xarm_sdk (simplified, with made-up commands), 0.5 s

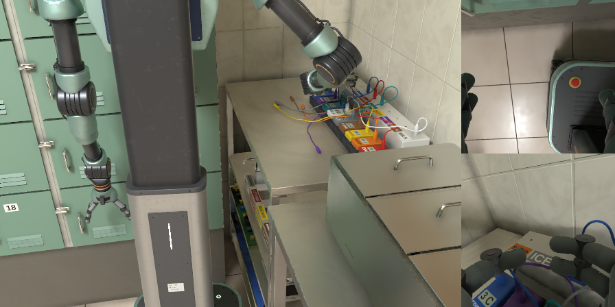R 417 -617 1041, 71 -68 -17, -70 -70 -13, 22, tips 0 -20 129, 12 19 131, -12 19 130. L 216 263 608, 15 3 -99, 0 -100 -3, 126, tips 0 75 145, 12 -74 147, -12 -74 147. Base. Camera -1195 -137 1641, 87 -3 -49, -5 -100 -3
right.set_servo_cartesian([416.8, -617.1, 1040.5, -142.6, -77.9, -81.8])
right.set_gripper_position(145)
right.move_thumb(0.0, -19.9, 129.3)
right.move_index(11.5, 18.6, 130.6)
right.move_middle(-11.5, 18.7, 130.4)
left.set_servo_cartesian([215.9, 263.2, 607.7, -178.0, -8.7, -0.4])
left.set_gripper_position(850)
left.move_thumb(0.0, 75.1, 145.5)
left.move_index(11.5, -74.1, 146.5)
left.move_middle(-11.5, -74.1, 146.5)
base.move(0.0, 0.0, 0.0)

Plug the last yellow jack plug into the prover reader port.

right.set_servo_cartesian([451.2, -544.8, 1012.7, -202.9, -65.9, 12.4])
right.set_gripper_position(146)
right.move_thumb(0.0, -20.7, 129.4)
right.move_index(11.5, 18.6, 130.7)
right.move_middle(-11.5, 18.7, 130.2)
left.set_servo_cartesian([216.0, 263.1, 607.7, -178.0, -8.6, -0.4])
